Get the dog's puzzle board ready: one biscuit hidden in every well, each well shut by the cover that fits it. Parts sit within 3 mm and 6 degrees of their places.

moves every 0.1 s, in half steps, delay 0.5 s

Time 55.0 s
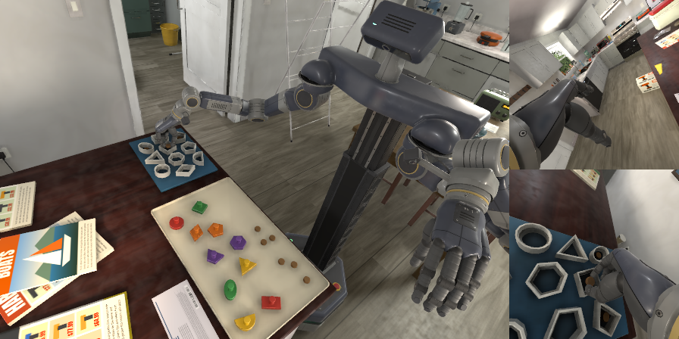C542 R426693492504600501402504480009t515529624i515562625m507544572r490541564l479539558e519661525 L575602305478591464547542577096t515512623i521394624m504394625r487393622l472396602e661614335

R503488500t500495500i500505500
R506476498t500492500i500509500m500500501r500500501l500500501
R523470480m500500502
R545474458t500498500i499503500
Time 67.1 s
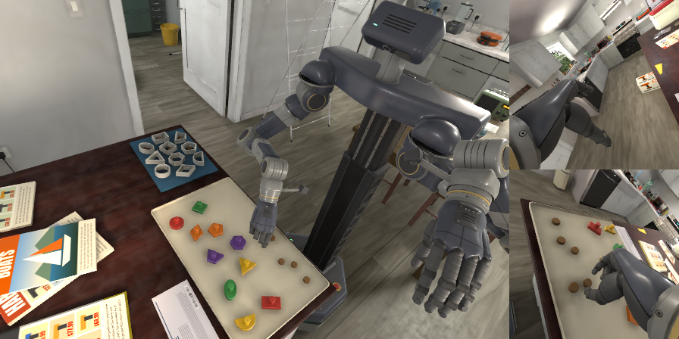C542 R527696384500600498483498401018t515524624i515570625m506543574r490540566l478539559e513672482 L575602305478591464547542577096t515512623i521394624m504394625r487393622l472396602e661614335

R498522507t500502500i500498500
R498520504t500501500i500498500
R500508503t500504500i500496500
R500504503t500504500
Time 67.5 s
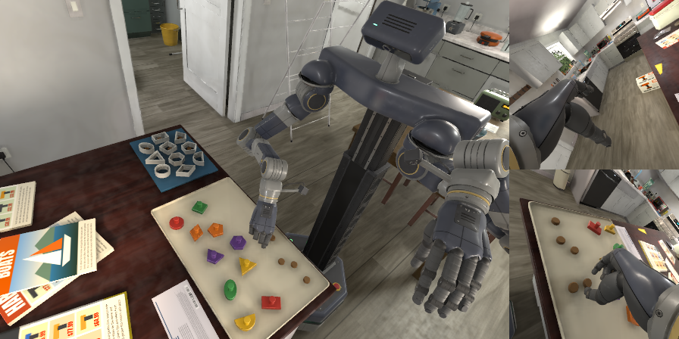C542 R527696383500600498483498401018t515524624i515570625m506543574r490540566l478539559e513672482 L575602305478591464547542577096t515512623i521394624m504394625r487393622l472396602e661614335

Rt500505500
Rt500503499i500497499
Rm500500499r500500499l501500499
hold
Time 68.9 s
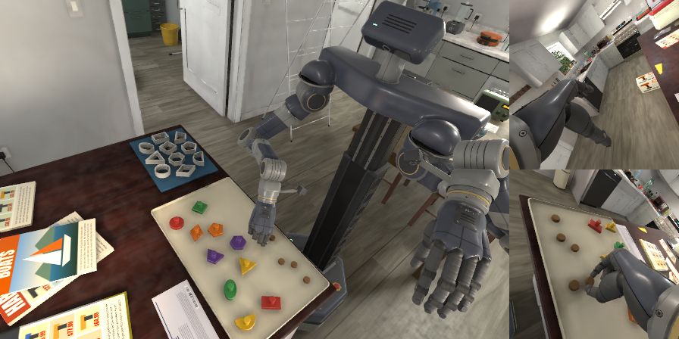C542 R526697384500600498483498401008t515529624i515562626m506543572r490540564l479539558e514673483 L575602305478591464547542577096t515512623i521394624m504394625r487393622l472396602e661614335

R408498578504522499500
R408498578504522499500e512494550
R408500578504522499500e508490546
R407500576504522499500e506490540
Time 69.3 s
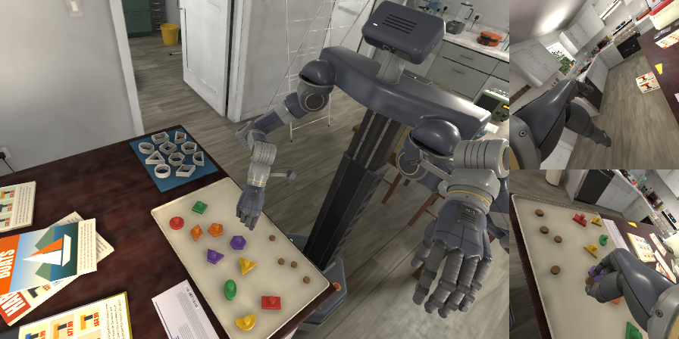C542 R514688394500600498477498403008t515529624i515562626m506543572r490540564l479539558e511670492 L575602305478591464547542577096t515512623i521394624m504394625r487393622l472396602e661614335

R407500576504522499500e502488533
R407498576502522499500e499486530
R408498578502524499500e497484527
R408498578504524499500e493480519
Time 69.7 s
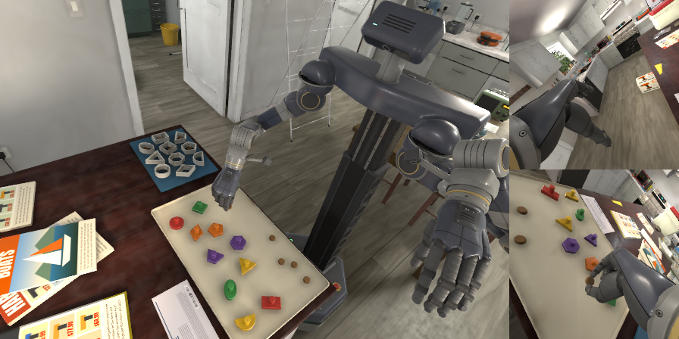C542 R493687411501600501461501408008t515529624i515562626m506543572r490540564l479539558e514669504 L575602305478591464547542577096t515512623i521394624m504394625r487393622l472396602e661614335

R407498576504522499500e489478515
R407500576503522497500e485476513
R410500576502522499500e481474511
R410500576503522500500e478472508
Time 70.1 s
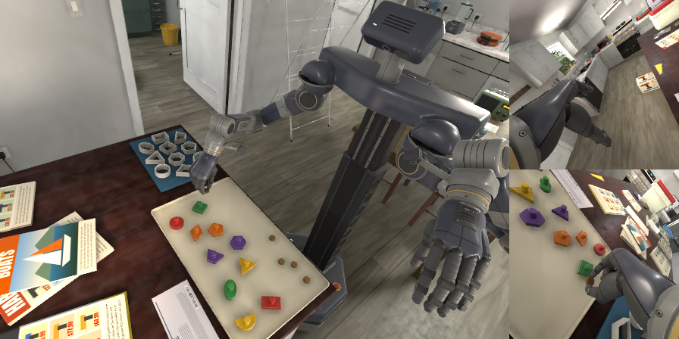C542 R469687430503600503444504417008t515529624i515562626m506543572r490540564l479539558e515666514 L575602305478591464547542577096t515512623i521394624m504394625r487393622l472396602e661614335

R408500578503520500500e473468502
R411500575502516499500
R417502570502512499500
R429508559
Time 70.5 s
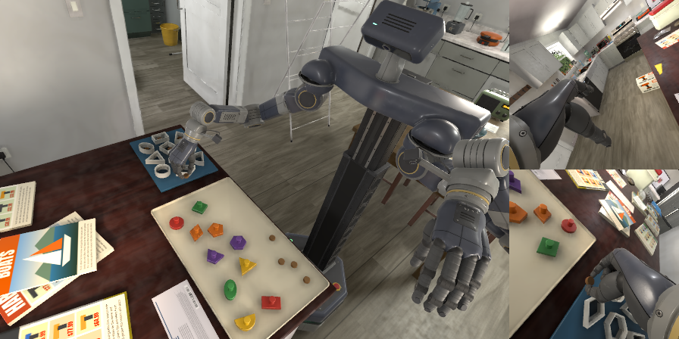C542 R448687447506600505431507428008t515529624i515562626m506543572r490540564l479539558e512661517 L575602305478591464547542577096t515512623i521394624m504394625r487393622l472396602e661614335

R445512546501504502500
R467514529
R488514513
R500510506
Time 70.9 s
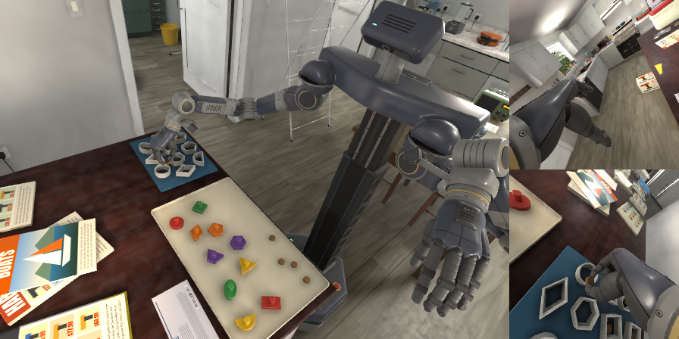C542 R428688464508600505422510439008t515529624i515562626m506543572r490540564l479539558e506653516 L575602305478591464547542577096t515512623i521394624m504394625r487393622l472396602e661614335

R501504502
hold
hold
R503506500t500502500
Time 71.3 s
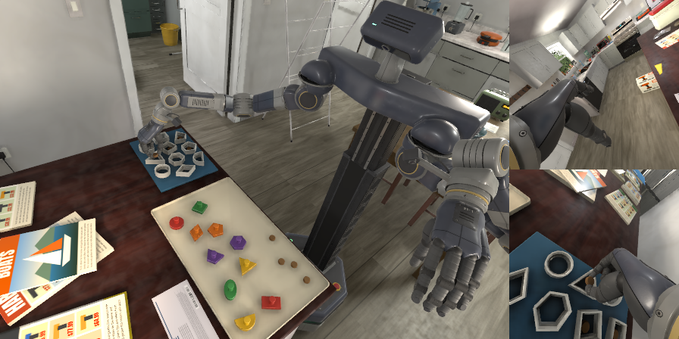C542 R417690472509599506420510441008t515529624i515562626m506543572r490540564l479539558e503650514 L575602305478591464547542577096t515512623i521394624m504394625r487393622l472396602e661614335

R502514499t500501500i500499500
Rt500499500i500501500
R501502502t500498500i500502500
Rt500497500i499504500
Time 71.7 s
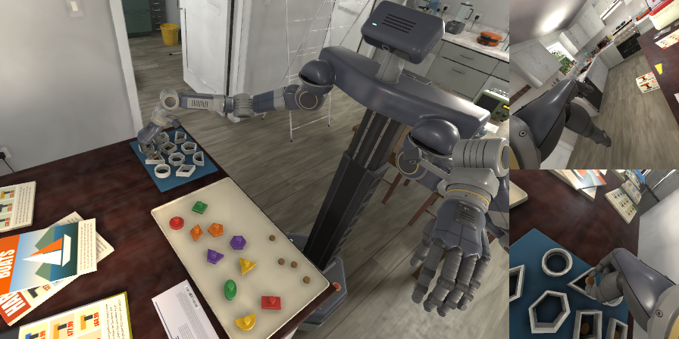C542 R417692472508600506420510441008t515529624i515562626m506543572r490540564l479539558e503651514 L575602305478591464547542577096t515512623i521394624m504394625r487393622l472396602e661614335

Ri499503500
Ri499503500
Rt500497500i499504500
Rt500496500
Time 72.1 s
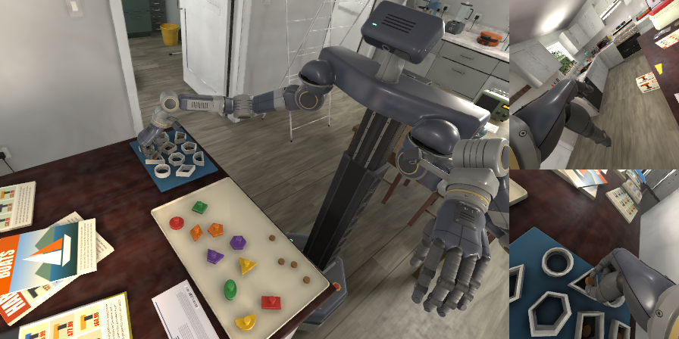C542 R416694472508600506420510441009t515529624i516562626m506543572r490540564l479539558e503652514 L575602305478591464547542577096t515512623i521394624m504394625r487393622l472396602e661614335

Ri499505501
R504494499t500491501i499511501m500500501r500500501
R506484498t500490501i499512501l500500501
R519476489t501489501i500512501m500500502e504496510
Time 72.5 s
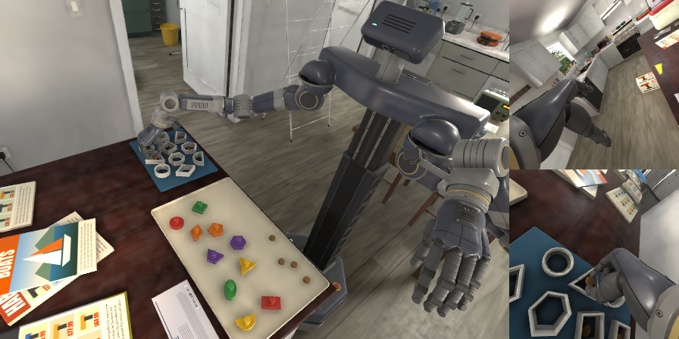C542 R416694472508600506420510441009t515528624i515562625m506543572r490540564l479539558e503652514 L575602305478591464547542577096t515512623i521394624m504394625r487393622l472396602e661614335

R543476470498498501500t501496500i500508500r500500501l500500501e514508517
R568482451498494501500t500503500i500502500e524524516
R588488439498492501500t500505500i500496500r500500501e530534511
R600492431498490501500i500494500e532536506
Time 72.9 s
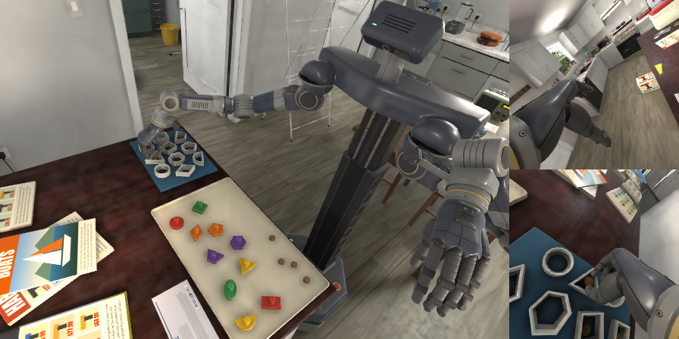C542 R417693472508600506420510441013t515526624i515566625m506543572r490540564l479539558e503652514 L575602305478591464547542577096t515512623i521394624m504394625r487393622l472396602e661614335

R603496429498486501500t500502500
R603498429498482501500
R603498429498480501500
R603498429496480501500e521526490
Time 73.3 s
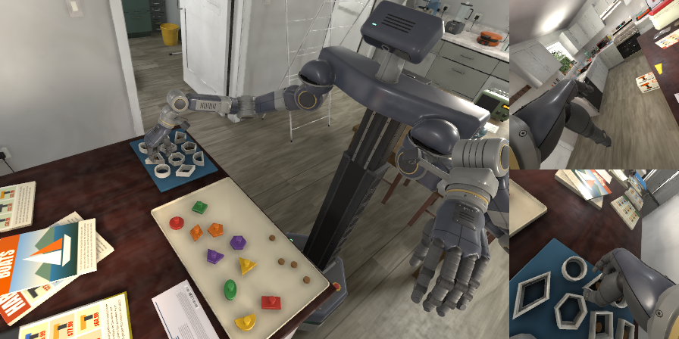C542 R428689464507600505422509439024t515521624i515575626m506543574r490540566l479539559e507654517 L575602305478591464547542577096t515512623i521394624m504394625r487393622l472396602e661614335

R603500429496478501500e516522488
R603500429497478500500e513522481
R603500429497480500500e510520475
R601500430497480503500e506518473
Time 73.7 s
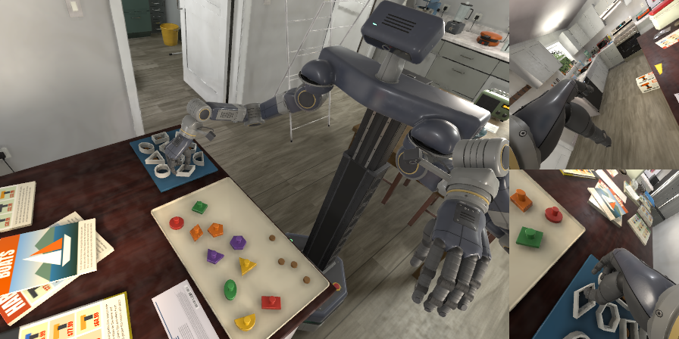C542 R450688448504600505429507430019t515523625i515571626m506543574r490540566l479539559e514662518 L575602305478591464547542577096t515512623i521394624m504394625r487393622l472396602e661614335

R603500429497480503500e501516470
R603498429496480501500e495514464
R601498430496480501500e493512458
R601500430497480500500e489508451
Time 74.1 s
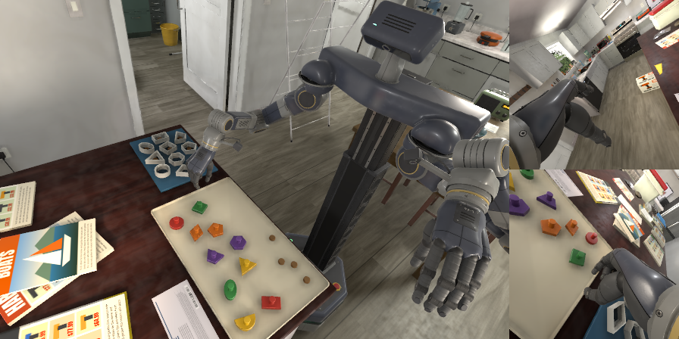C542 R473688432502600503441504419019t515523625i515570626m506543574r490540566l479539559e519668515 L575602305478591464547542577096t515512623i521394624m504394625r487393622l472396602e661614335

R601500430497480500500e484506445
R601502430496482501500e484504439
R601506430496486501500e489504433
R595512435497490500500e496504432
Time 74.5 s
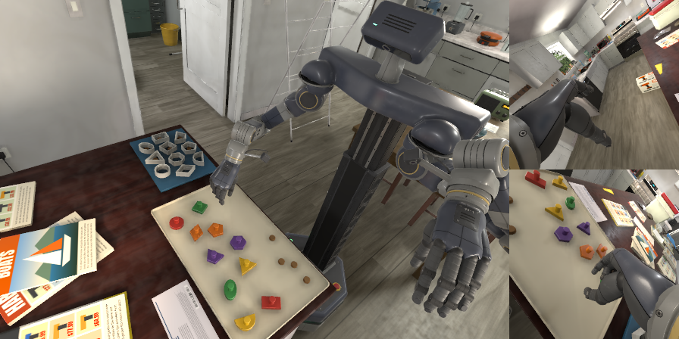C542 R498688414500600501456501410019t515523625i515570626m506543574r490540566l479539559e519673506 L575602305478591464547542577096t515512623i521394624m504394625r487393622l472396602e661614335

R579524447497494500500e504508444
R556530461497496500500e510510462
R531530481
R510524496
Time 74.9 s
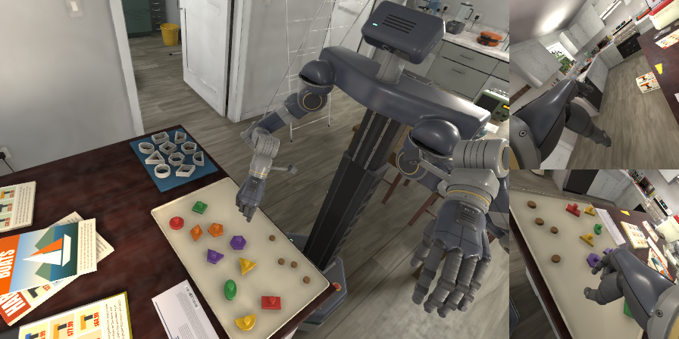C542 R521689398499600499468499405019t515523625i515570626m506543574r490540566l479539559e516674492 L575602305478591464547542577096t515512623i521394624m504394625r487393622l472396602e661614335

hold
R500502503500500500500
hold
R500498503
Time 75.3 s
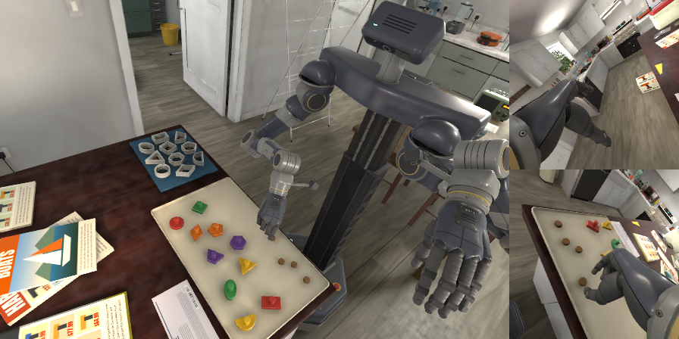C542 R534695388499600498472498404019t515523625i515570626m506543574r490540566l479539559e518676483 L575602305478591464547542577096t515512623i521394624m504394625r487393622l472396602e661614335

hold
hold
R500498506
hold
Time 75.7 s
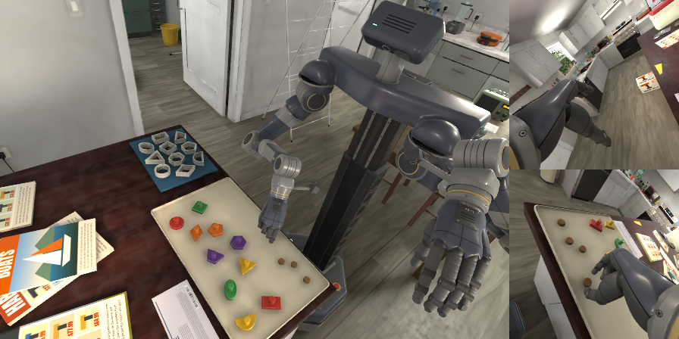C542 R534696388500600498472498404019t515523625i515570626m506543574r490540566l479539559e519676483 L575602305478591464547542577096t515512623i521394624m504394625r487393622l472396602e661614335

hold
R500514503t500502500i500496500
R501524502t500511500i500494500
R501518502i500493500
Rt499505500i500493500
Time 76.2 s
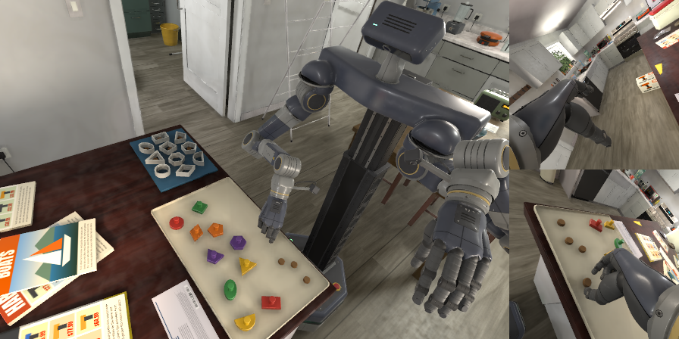C542 R534696389499600498472498404019t515523625i515570626m506543574r490540566l479539559e519676484 L575602305478591464547542577096t515512623i521394624m504394625r487393622l472396602e661614335

R500506503t500504499
Rt500504499i500496499m500500499r500500499
Ri500498499l500500499
Rm500500498r500500498
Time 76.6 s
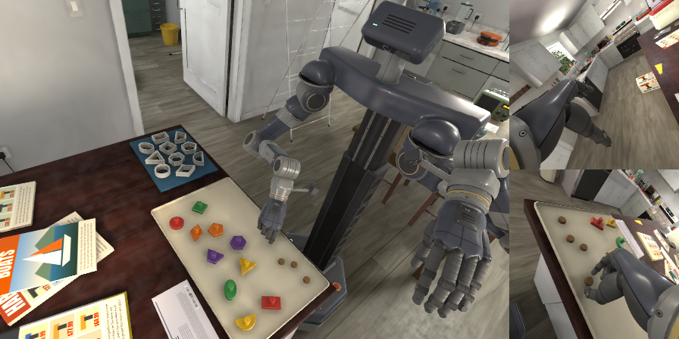C542 R534699389500600498471498404014t515526625i515568626m506543574r490540566l479539559e520677485 L575602305478591464547542577096t515512623i521394624m504394625r487393622l472396602e661614335

hold
R498504501l501500499
R498496501
R498486504
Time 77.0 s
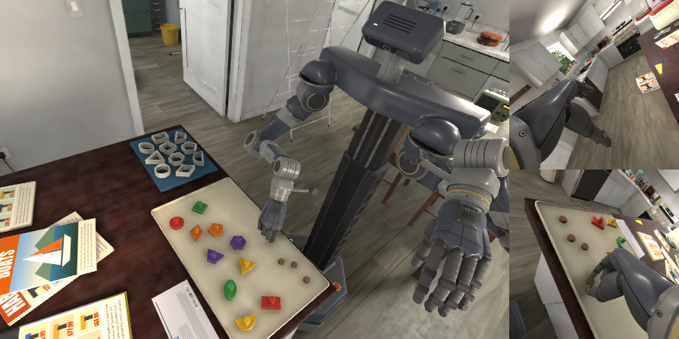C542 R534699389500600498472498404009t515529625i515562626m506543574r490540566l479539559e520677485 L575602305478591464547542577096t515512623i521394624m504394625r487393622l472396602e661614335

R492470512
R480458523500504500500
R457456543500510500500
R435462562500514500500e495492549
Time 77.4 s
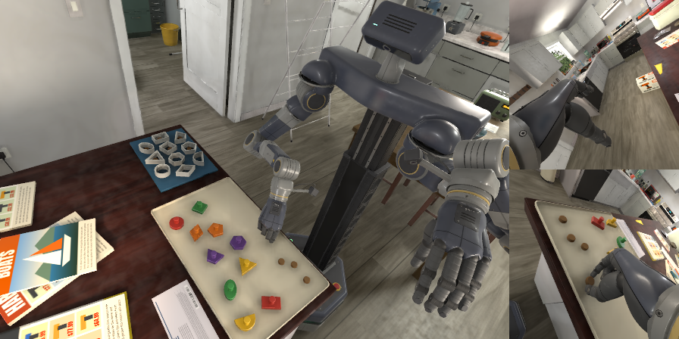C542 R534699389500600498471498404008t515530625i515563626m506544572r490540564l479539558e520677485 L575602305478591464547542577096t515512623i521394624m504394625r487393622l472396602e661614335

R421476574500520500500e506494564
R415488582502524499500
R412494585502526499500
R411498583503528500500
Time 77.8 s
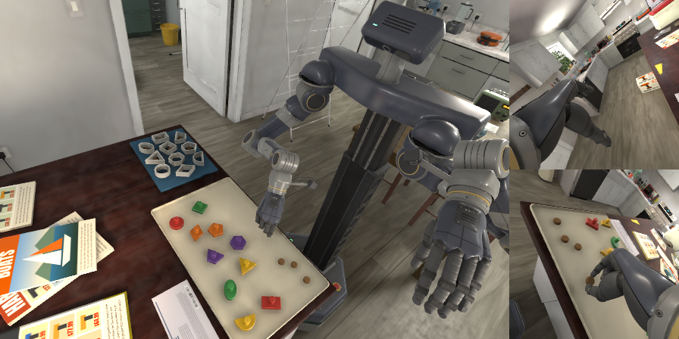C542 R529691393499600498468498405008t515530625i515563626m506544572r490540564l479539558e518676487 L575602305478591464547542577096t515512623i521394624m504394625r487393622l472396602e661614335

R411498583503530500500e524498551
R411500583503530500500e518494545
R411500583502530499500e517492538
R411500583502530499500e515490532
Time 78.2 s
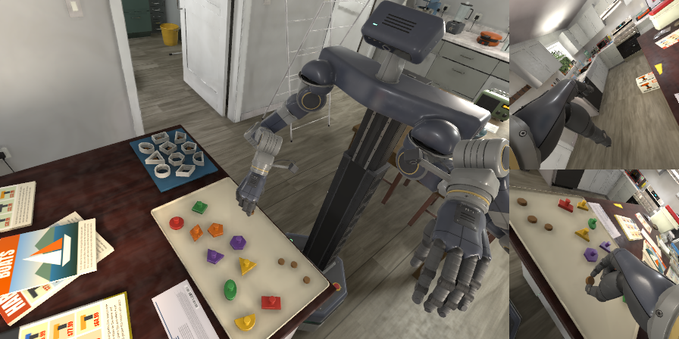C542 R510688411500600498452498412008t515530625i515563626m506544572r490540564l479539558e523676502 L575602305478591464547542577096t515512623i521394624m504394625r487393622l472396602e661614335

R412500585503530500500e508488527
R412498585502530499500
R411498583502530499500
R411498583502530499500
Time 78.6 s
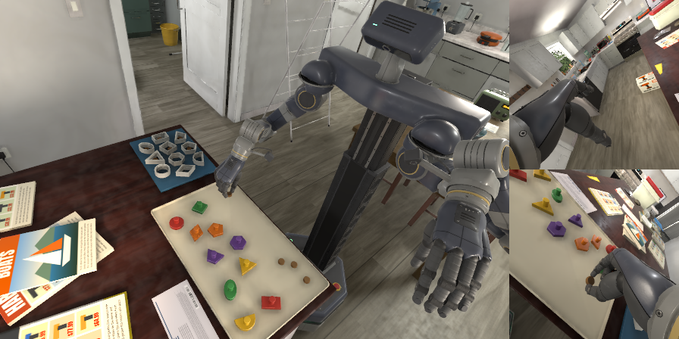C542 R493688426500600500435500424008t515530625i515563626m506544572r490540564l479539558e527676511 L575602305478591464547542577096t515512623i521394624m504394625r487393622l472396602e661614335

R412500582502528499500e483478520
R412500582503524500500e479474521
R414502581501520502500e480476517
R421506577500514500500e482478513
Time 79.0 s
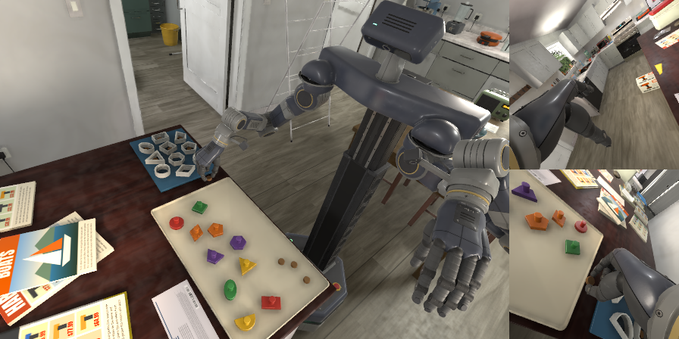C542 R472688445502600500420502441008t515530625i515563626m506544572r490540564l479539558e530674517 L575602305478591464547542577096t515512623i521394624m504394625r487393622l472396602e661614335

R436510564500510500500e485482510
R453514546
R474516525
R494516508
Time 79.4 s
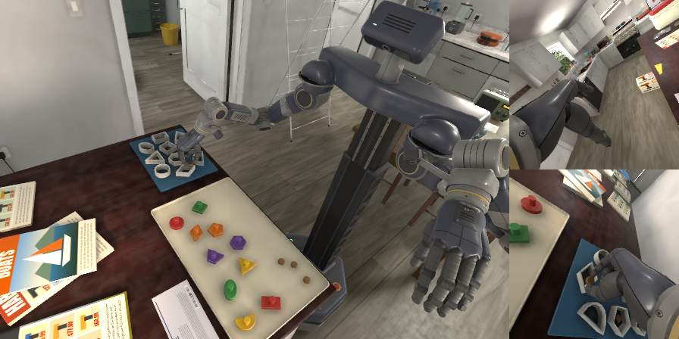C542 R452688463503600501409503458008t515530625i515563626m506544572r490540564l479539558e526669522 L575602305478591464547542577096t515512623i521394624m504394625r487393622l472396602e661614335

R501512502
hold
hold
hold
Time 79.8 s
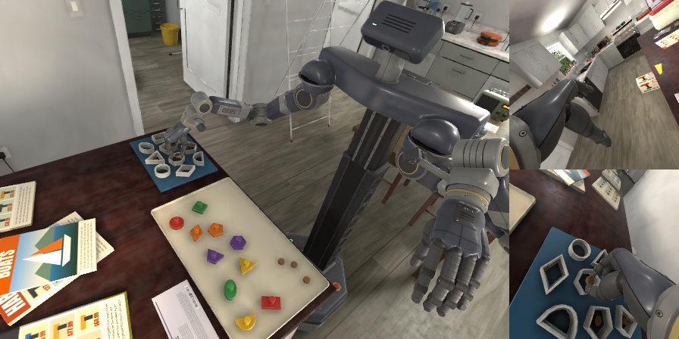C542 R438691476504600501407504464008t515530625i515563626m506544572r490540564l479539558e523665524 L575602305478591464547542577096t515512623i521394624m504394625r487393622l472396602e661614335

hold
hold
R503498497
hold
hold
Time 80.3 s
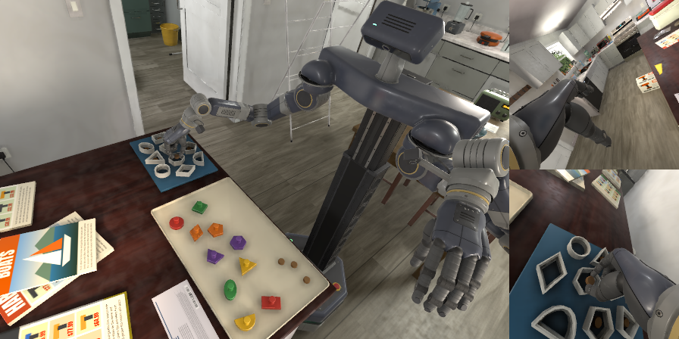C542 R438693476503600501407504464008t515530625i515563626m506544572r490540564l479539558e524666524 L575602305478591464547542577096t515512623i521394624m504394625r487393622l472396602e661614335

R503500500
hold
R501500502t500502499
R501508502t500501500i500499500
R501516502t500499500i500501500
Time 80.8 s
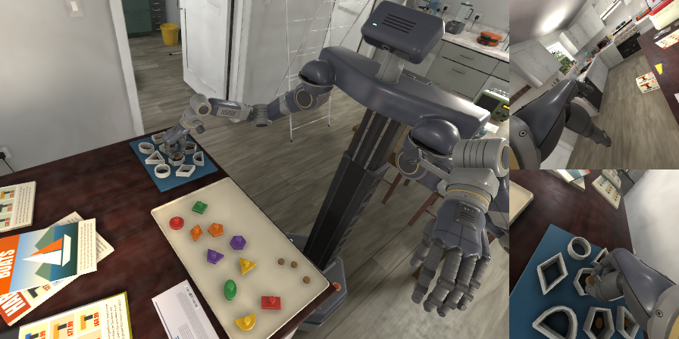C542 R439693475503600501407504463008t515530625i515563626m506544572r490540564l479539558e524666523 L575602305478591464547542577096t515512623i521394624m504394625r487393622l472396602e661614335

R500512503t500498500i500502500
Rt500496500i500504500
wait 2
R501488502t500492500i499507500
R506474498t500490500i499509500m500500501r500500501l500500501
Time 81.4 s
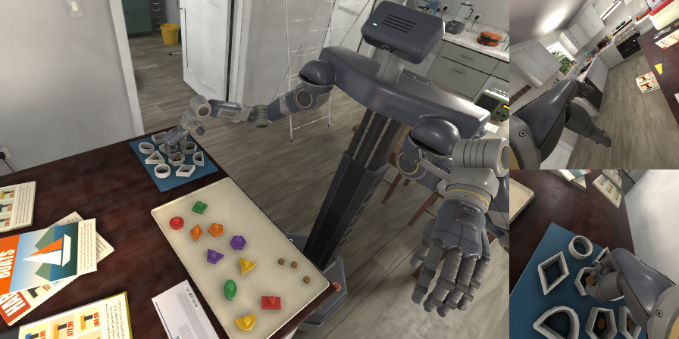C542 R438695475503600501407503463008t515530625i515564626m506544572r490540564l479539558e524667523 L575602305478591464547542577096t515512623i521394624m504394625r487393622l472396602e661614335

R523468480t499490501i499508500m500500502
R543472457t500494500i500502500r500500502l500500502e500502497
R562480435500498500500t500501500i500498500e505510490
R576486420500496500500t500504500e507518481
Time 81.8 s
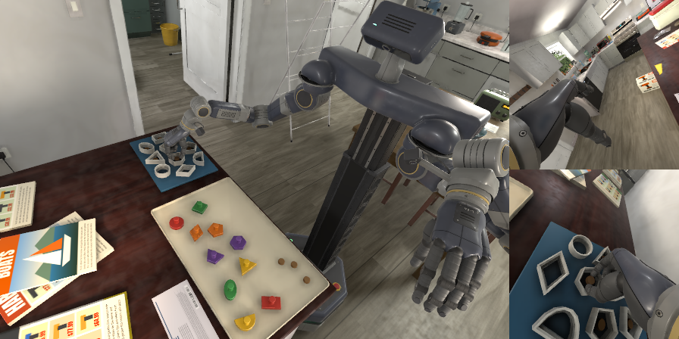C542 R438695475503600501407503464009t515530624i516564625m506543572r490540564l479539558e524667523 L575602305478591464547542577096t515512623i521394624m504394625r487393622l472396602e661614335

R581494413500494500500e507522475
R582498415498494501500t500502500e505520472
R582500415498492501500e501518470
R582500415500490500500e494516466
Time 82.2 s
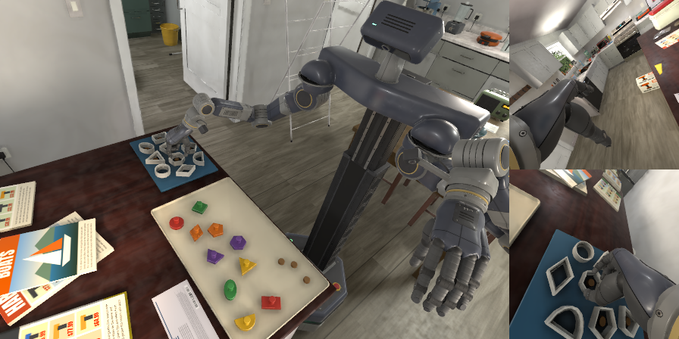C542 R443690471503600501407503464023t515520625i515573625m506543574r490540565l479539559e524667523 L575602305478591464547542577096t515512623i521394624m504394625r487393622l472396602e661614335

R584498413500490500500e488512462
R582498415498490501500e484510458
R582500415498490501500e480508453
R582500415498490501500e474504446
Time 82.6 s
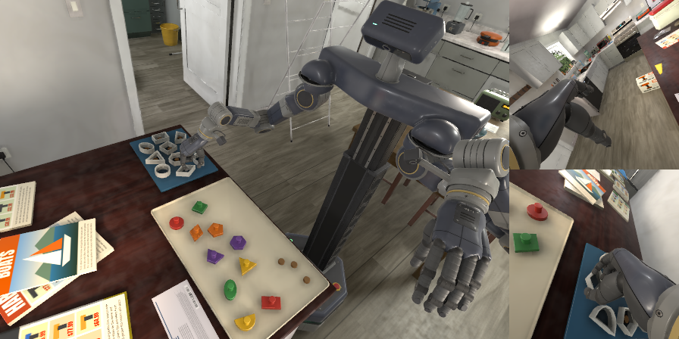C542 R463688450502600501409502459018t515524625i515570625m506543574r490540566l479539560e526672516 L575602305478591464547542577096t515512623i521394624m504394625r487393622l472396602e661614335

R582500415498492501500e473500439
R582500415498492501500e471496430
R582500415498490501500e473494423
R581500416498490501500e474490416
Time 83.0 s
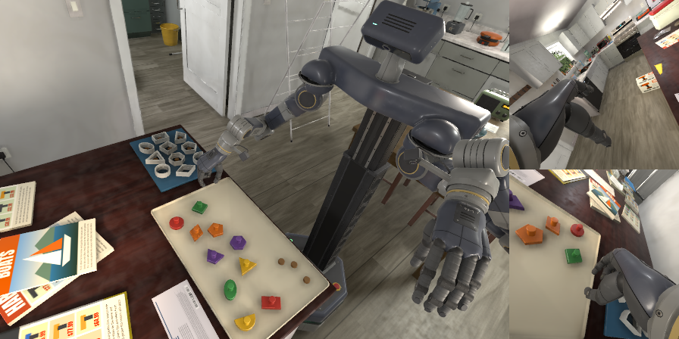C542 R481688430501600501412501453018t515524624i515570625m506543574r490540566l479539560e523675507 L575602305478591464547542577096t515512623i521394624m504394625r487393622l472396602e661614335

R582498415498490501500e480486411
R582498415498490501500e489484406
R582500415497490500500e497482402
R582502415497492500500e505480403
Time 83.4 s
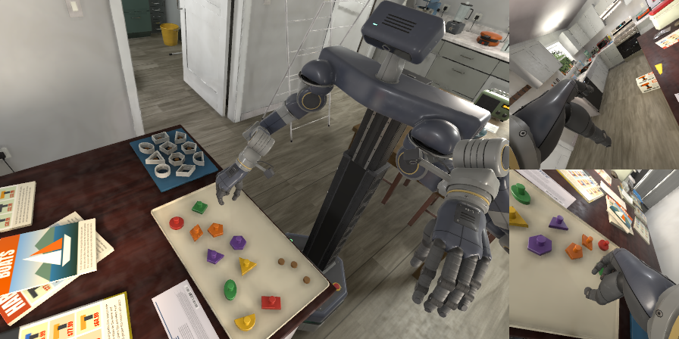C542 R499688411500600500415500447018t515524624i515570625m506543574r490540566l479539560e517674492 L575602305478591464547542577096t515512623i521394624m504394625r487393622l472396602e661614335

R582504418498494501500e515478405
R579510420498494501500e523478411
R567520434e527486431
R550528451499498498500e526494454
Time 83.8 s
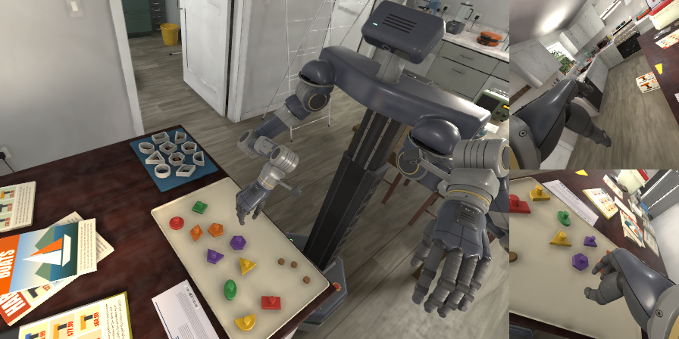C542 R517688391498600500419498441018t515524624i515570625m506543574r490540566l479539560e514671471 L575602305478591464547542577096t515512623i521394624m504394625r487393622l472396602e661614335

R527528473
R512526492
R504516502
hold
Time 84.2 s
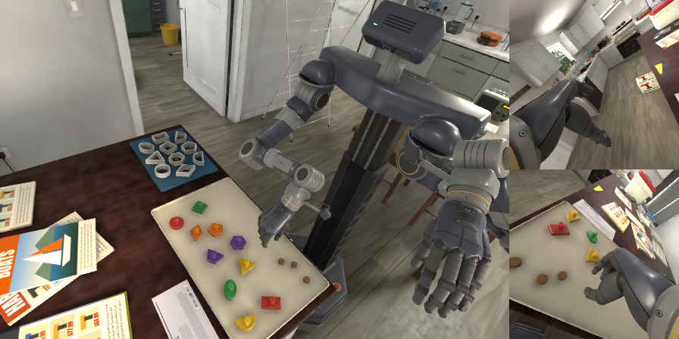C542 R535690372498600499422498437018t515524624i515570625m506543574r490540566l479539560e519666451 L575602305478591464547542577096t515512623i521394624m504394625r487393622l472396602e661614335

R500498503
hold
hold
hold
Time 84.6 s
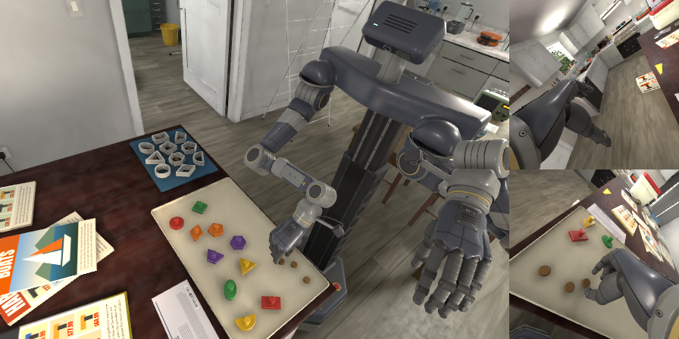C542 R541696367498600499422498437018t515524624i515570625m506543574r490540566l479539560e521667448 L575602305478591464547542577096t515512623i521394624m504394625r487393622l472396602e661614335

hold
R500498506
hold
R498500504
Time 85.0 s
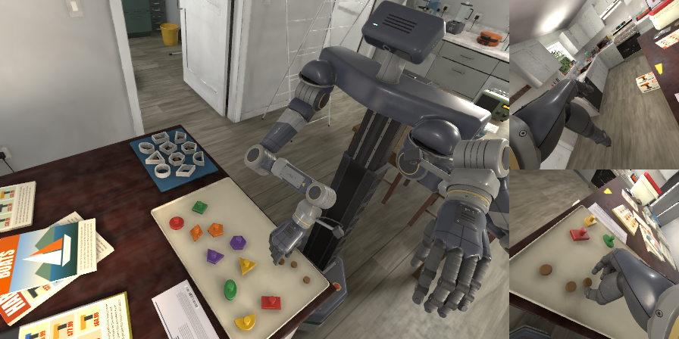C542 R541696367498600499422498437018t515524624i515570625m506543574r490540566l479539560e521667449 L575602305478591464547542577096t515512623i521394624m504394625r487393622l472396602e661614335

hold
hold
R501512502t500508500i500491500
R501524502t500502500i500497500
R501518502t500502499i500497499m500500499r500500499l500500499
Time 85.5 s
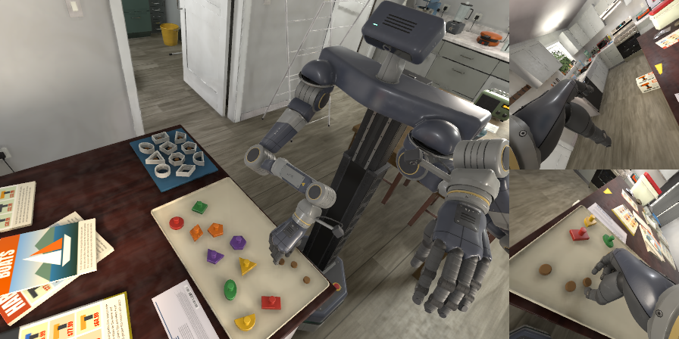C542 R540696367498600499423498437018t515524624i515570625m506543574r490540566l479539560e521667449 L575602305478591464547542577096t515512623i521394624m504394625r487393622l472396602e661614335

Rt500505500i501494500m500500501r500501500l501500500
R500504503t500503500i500495500r500500501
Rm500500501r500500501
Ri500498499
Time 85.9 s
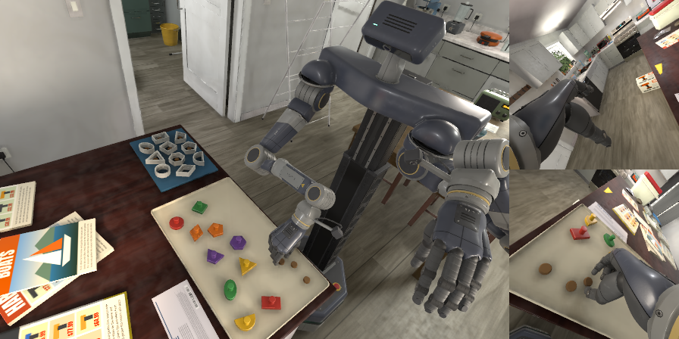C542 R540698367498600499423498437013t515527625i515567626m506543574r490540566l479539560e521668449 L575602305478591464547542577096t515512623i521394624m504394625r487393622l472396602e661614335

Ri500497499m500500499r500500499l500500499
Rm500500498r500500498
R498502504i500498500l500500498
R498496504m500500498r500500498
